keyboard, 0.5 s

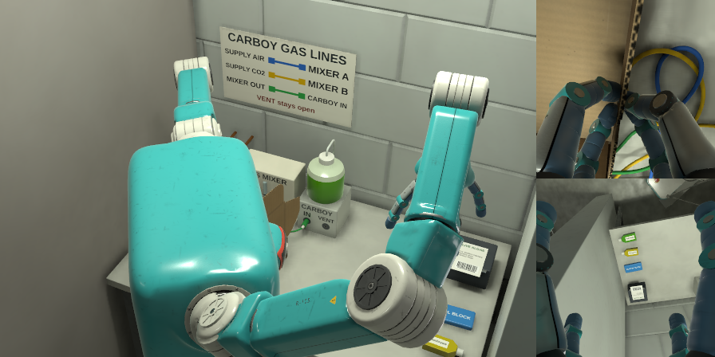R 248 718 788, 0 100 0, -17 0 99, 126, tips 0 -73 123, 72 0 123, 0 72 123, -72 0 123. L -164 1369 1392, 0 100 -1, -97 0 -26, 3, tips 0 1 121, 12 0 122, 0 -16 123, -8 0 121. Base. Camera 1426, -1 63 78, 100 2 0

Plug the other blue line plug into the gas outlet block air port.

L> d1 w10 q8 x3 index 1 -1 1
